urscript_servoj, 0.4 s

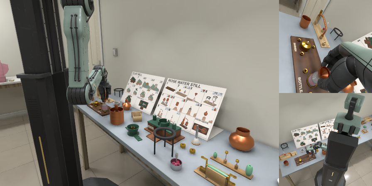R joints -93 -17 123 -2 -69 3, 44 379 108, 0 0 -100, 0 100 0, 33, tips 19 30 148, 31 82 150, 8 82 150, -13 51 67. Torso joints 724. Base. Camera 428 -776 486, -9 96 -27, 100 9 -1
servoj([-1.6306, -0.2949, 2.1478, -0.0347, -1.2050, 0.0598])
rq_move(183)
set_thumb([0.019, 0.030, 0.148])
set_index([0.031, 0.082, 0.150])
set_middle([0.008, 0.082, 0.150])
set_ring([-0.013, 0.051, 0.067])
set_torso([0.724])
set_base([0.000, 0.000, 0.0000])

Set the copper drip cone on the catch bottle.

servoj([-1.6307, -0.2969, 2.1411, -0.0349, -1.1953, 0.0604])
rq_move(172)
set_thumb([0.019, 0.027, 0.149])
set_index([0.031, 0.086, 0.150])
set_middle([0.008, 0.085, 0.150])
set_base([0.000, 0.000, 0.0001])
